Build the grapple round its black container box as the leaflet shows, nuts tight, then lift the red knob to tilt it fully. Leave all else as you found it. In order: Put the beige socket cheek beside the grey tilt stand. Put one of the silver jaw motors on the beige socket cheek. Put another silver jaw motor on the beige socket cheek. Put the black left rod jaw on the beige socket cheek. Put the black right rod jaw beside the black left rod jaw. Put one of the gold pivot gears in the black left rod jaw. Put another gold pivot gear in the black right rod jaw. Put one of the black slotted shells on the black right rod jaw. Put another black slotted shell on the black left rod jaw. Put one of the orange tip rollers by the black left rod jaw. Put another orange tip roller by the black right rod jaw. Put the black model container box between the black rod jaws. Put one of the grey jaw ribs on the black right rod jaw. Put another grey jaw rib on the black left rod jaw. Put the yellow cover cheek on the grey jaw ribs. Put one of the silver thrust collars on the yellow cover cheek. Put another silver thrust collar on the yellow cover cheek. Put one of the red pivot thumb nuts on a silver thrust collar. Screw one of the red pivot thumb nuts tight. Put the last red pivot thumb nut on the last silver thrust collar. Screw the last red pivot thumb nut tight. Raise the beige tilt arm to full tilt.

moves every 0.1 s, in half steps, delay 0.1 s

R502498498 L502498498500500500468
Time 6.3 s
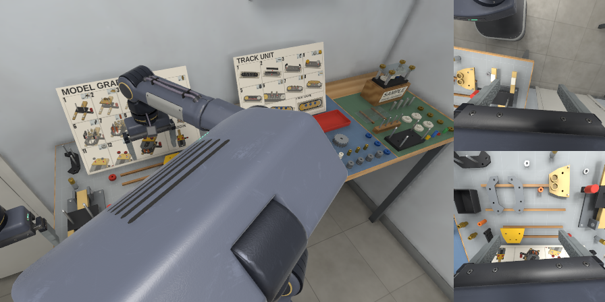C547 R457644383500600500412500452110e522582340 L402643304500600500412500452110e438577234

R506486501 L506486503
R514466501 L513468509
R543464510500504500500 L533476529502500502500
R582478522500508500500 L561502556506500503500
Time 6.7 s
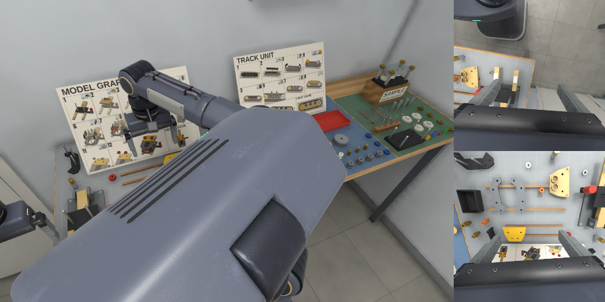C547 R461638384500600500411500453110e525581339 L405639307500600501412500452095e437577235

R607494531500510500500 L577524574508500503500
R615500534500512500500 L583532579508502503500
R615502534500512500500 L583536579508502505500
R615504532500512500500 L581536578508500503500
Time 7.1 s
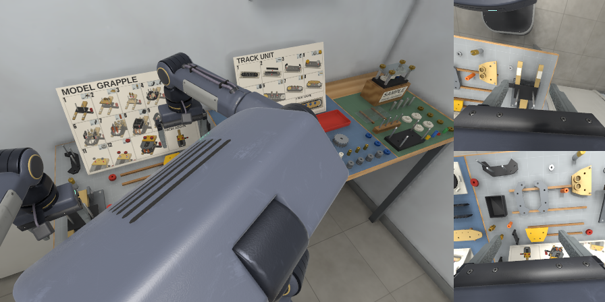C547 R485638391500600500408500461110e541578337 L423646324497600505412500453078e432577243

R613504531500510500500 L581536578510500503500
R611504531500510500500 L581534578510500503500
R614502529500512500500 L575540574508500503500
R613502531500512498500 L566546567508500503500
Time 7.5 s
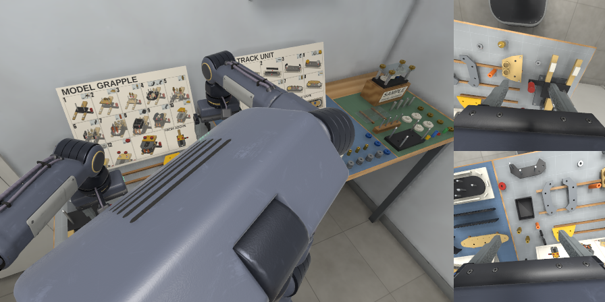C547 R510639398499600500405499469110e554577333 L440654341494599511412500453078e427577260

R615504532500510498500 L549556549
R613504531500510500500 L524562524504502500500
R613502531502512500500 L507562507
R609502531502512498500 L502552498
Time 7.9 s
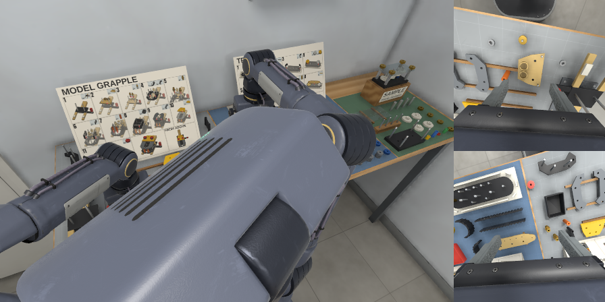C547 R535640406499600500403499477110e560577332 L447667348493599513412500453078e426579272

R610504529500510498500 L498534498
R606508529500512500500 L498514498
R582518522500510500500
R547532513
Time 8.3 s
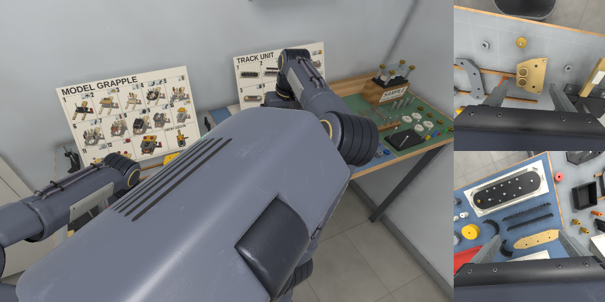C547 R558644413499600500401499486110e562578334 L447672348493599514411501453078e426579274

R518530504
R504514498
hold
hold
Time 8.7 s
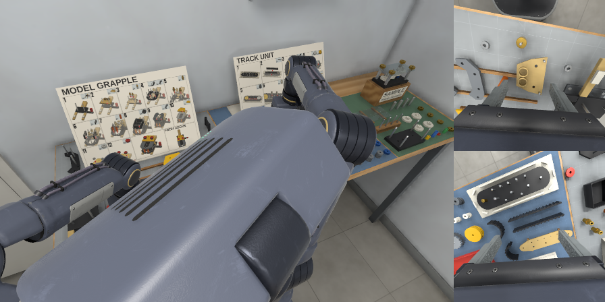C547 R560647413500600500401500485110e562579335 L446672348493599514411501453078e426579274

hold
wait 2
R498496496
L498498496
hold
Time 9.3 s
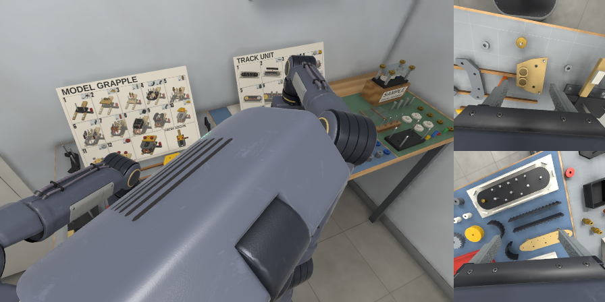C547 R559647413500600500401500485110e562579335 L446672348493599514411501453078e426579274

L500498498
hold
L500504498
L498524498
L498542498
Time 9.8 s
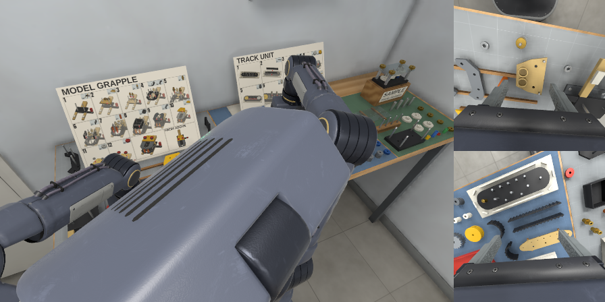C547 R559647413500600500401500485110e562579335 L446674348493599514411500454078e426580275

L498544498
L498534498500500500460
L500516498502500500460
L500504498502500500460
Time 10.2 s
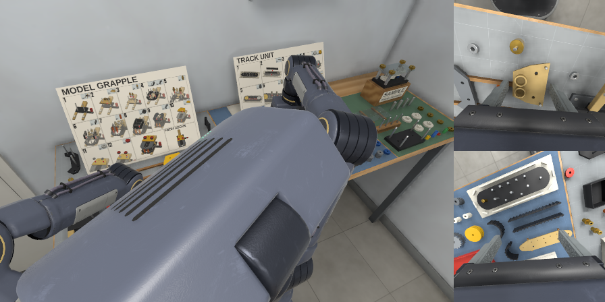C547 R559647413500600500401500485110e562579335 L446682348493599514411500453078e425581279

hold
L500498498500500500460
L500498498500500500490
L500492498500500500490
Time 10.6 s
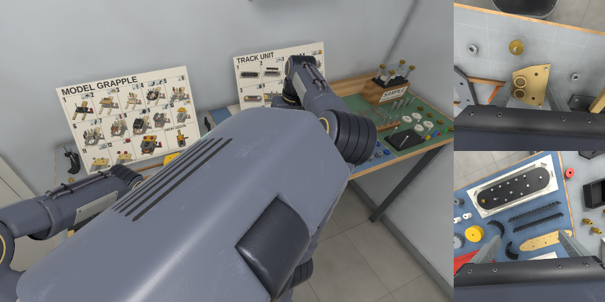C547 R559647413500600500401500485110e562579335 L446682348493599514412501453063e425581279

L500468498500500500490
L500442498
L498422498
L494416497500496500500
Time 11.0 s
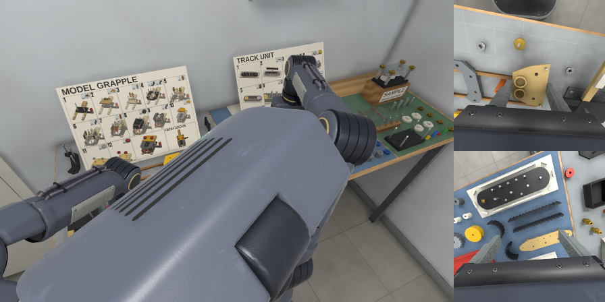C547 R559647413500600500401500485110e562579335 L446671348493599514412501453063e426579273

L486422497498484500500
L471430493496466498500
L449434491494442495500
L429436487494422495500
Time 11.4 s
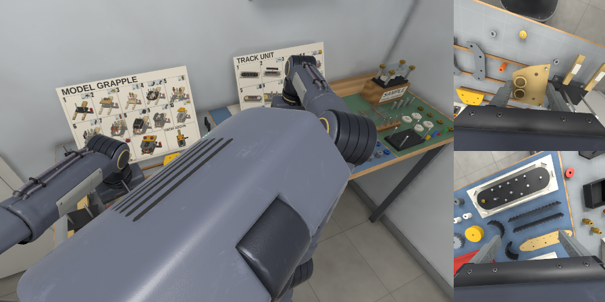C547 R559647413500600500401500485110e562579335 L439654347492599510427501431063e427578267

L423452486495418493500
L421466486495412491500
L419484486497410492500
L423498488499412494500
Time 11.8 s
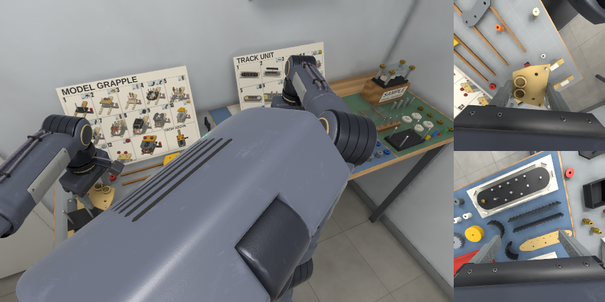C547 R559647413500600500401500485110e562579335 L420647344495600501493500400063e427578266

L429502489501412492500
L439508490501420492500
L459522492500452496500
R500498498 L476532496500484500500
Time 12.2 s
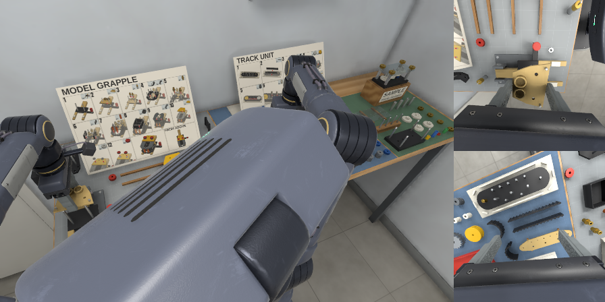C547 R559647413500600500401500485110e562579335 L409649343500600500539500408063e425579267

L490522497
L498506498502500500500
L500498498
L500498498500500500500
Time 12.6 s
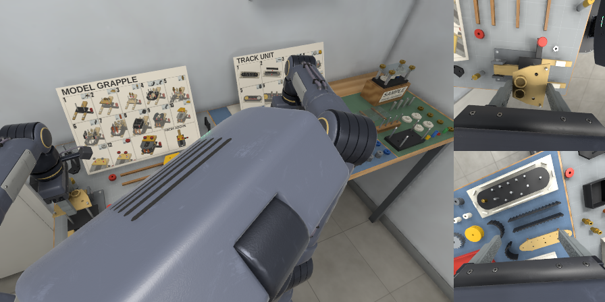C547 R559647413500600500401500485110e562579335 L408652343500600500540500408063e425579267

L500500498
L498502498
L498506496
L498510496
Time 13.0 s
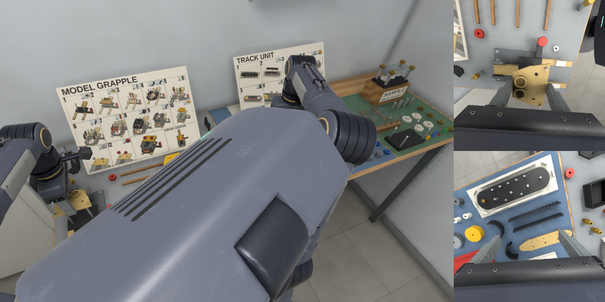C547 R559647413500600500401500485110e562579335 L407654342500600500540500408063e424579267

L500512498
hold
L500502498500498500500
hold
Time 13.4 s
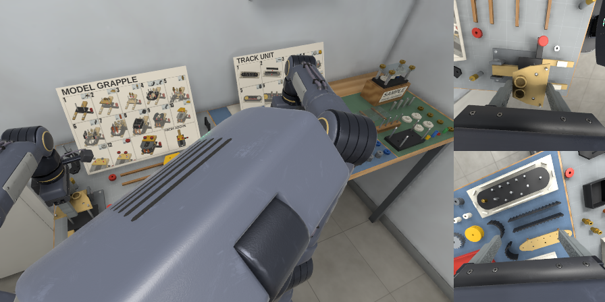C547 R559647413500600500401500485110e562579335 L407655342500600500540500409063e424579268

hold
L500516498
L500536498
L500546498
